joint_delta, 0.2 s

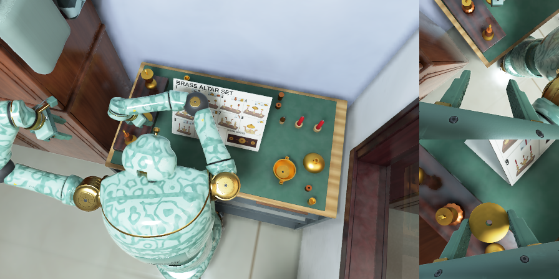R joints 122 -11 -93 84 -133 128 99, 474 77 172, 21 -27 -94, -78 -62 0, 57. L joints 145 73 -66 114 -112 158 -71, 342 312 410, 13 -29 -95, -92 -39 -1, 58. Torso joints 164. Base. Camera -115 -197 1444, 35 0 -94, -6 -100 -2

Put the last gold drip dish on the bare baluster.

R531482516504517486436490 B500500500
